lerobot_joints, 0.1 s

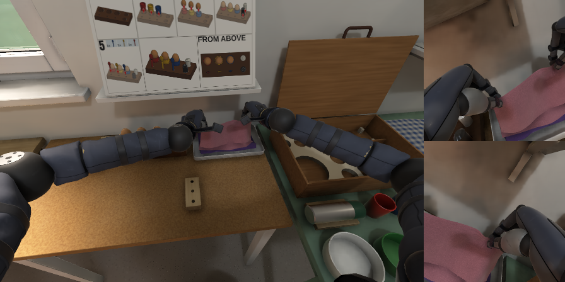R joints 53 54 -63 98 -156 42 -116, 667 -260 136, 39 15 -91, 92 -4 39, 0, tips 15 46 125, 16 58 127, 7 45 63, -10 43 56, -22 41 51. L joints 76 14 -95 87 14 -51 100, 642 -99 147, 34 -37 -87, -91 10 -40, 0, tips 16 -44 125, 17 -57 127, 6 -45 63, -10 -43 56, -22 -42 51. Torso joints 664. Base. Head -12 46. Camera 129 -17 616, 68 -14 -72, -21 -98 0
{"right_j1.pos": 52.8, "right_j2.pos": 53.8, "right_j3.pos": -62.9, "right_j4.pos": 97.7, "right_j5.pos": -156.4, "right_j6.pos": 41.9, "right_j7.pos": -115.7, "right_grip.pos": 0, "right_thumb_x.pos": 14.8, "right_thumb_y.pos": 45.5, "right_thumb_z.pos": 125.0, "right_index_x.pos": 15.7, "right_index_y.pos": 58.1, "right_index_z.pos": 126.9, "right_middle_x.pos": 6.6, "right_middle_y.pos": 45.2, "right_middle_z.pos": 62.9, "right_ring_x.pos": -9.8, "right_ring_y.pos": 42.8, "right_ring_z.pos": 55.6, "right_little_x.pos": -21.8, "right_little_y.pos": 41.5, "right_little_z.pos": 50.8, "left_j1.pos": 76.3, "left_j2.pos": 14.1, "left_j3.pos": -95.5, "left_j4.pos": 87.1, "left_j5.pos": 14.3, "left_j6.pos": -51.4, "left_j7.pos": 99.6, "left_grip.pos": 0, "left_thumb_x.pos": 15.7, "left_thumb_y.pos": -43.9, "left_thumb_z.pos": 125.4, "left_index_x.pos": 17.4, "left_index_y.pos": -56.7, "left_index_z.pos": 126.8, "left_middle_x.pos": 6.3, "left_middle_y.pos": -45.3, "left_middle_z.pos": 62.8, "left_ring_x.pos": -10.0, "left_ring_y.pos": -43.0, "left_ring_z.pos": 55.9, "left_little_x.pos": -21.8, "left_little_y.pos": -41.7, "left_little_z.pos": 50.7, "t1.pos": 663.7, "forward.pos": 0.0, "left.pos": 0.0, "turn_left.pos": 0.0, "pan.pos": -11.9, "tilt.pos": 46.0}

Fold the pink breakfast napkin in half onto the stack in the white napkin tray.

{"right_j1.pos": 53.1, "right_j2.pos": 53.8, "right_j3.pos": -63.0, "right_j4.pos": 97.6, "right_j5.pos": -155.6, "right_j6.pos": 42.0, "right_j7.pos": -116.1, "right_grip.pos": 0, "right_thumb_x.pos": 17.7, "right_thumb_y.pos": 69.3, "right_thumb_z.pos": 114.8, "right_index_x.pos": 20.6, "right_index_y.pos": 32.2, "right_index_z.pos": 115.5, "right_middle_x.pos": 6.6, "right_middle_y.pos": 44.3, "right_middle_z.pos": 63.4, "right_ring_x.pos": -9.8, "right_ring_y.pos": 42.1, "right_ring_z.pos": 56.1, "right_little_x.pos": -21.3, "right_little_y.pos": 41.2, "right_little_z.pos": 51.2, "left_j1.pos": 76.2, "left_j2.pos": 14.1, "left_j3.pos": -95.5, "left_j4.pos": 87.0, "left_j5.pos": 14.5, "left_j6.pos": -51.4, "left_j7.pos": 99.5, "left_grip.pos": 1, "left_thumb_x.pos": 17.6, "left_thumb_y.pos": -70.3, "left_thumb_z.pos": 114.5, "left_index_x.pos": 20.2, "left_index_y.pos": -30.5, "left_index_z.pos": 114.9, "left_middle_x.pos": 6.4, "left_middle_y.pos": -45.2, "left_middle_z.pos": 62.7, "left_ring_x.pos": -10.1, "left_ring_y.pos": -43.3, "left_ring_z.pos": 55.8, "left_little_x.pos": -21.4, "left_little_y.pos": -41.7, "left_little_z.pos": 50.7, "t1.pos": 663.7, "forward.pos": 0.0, "left.pos": 0.0, "turn_left.pos": 0.0, "pan.pos": -11.9, "tilt.pos": 46.0}
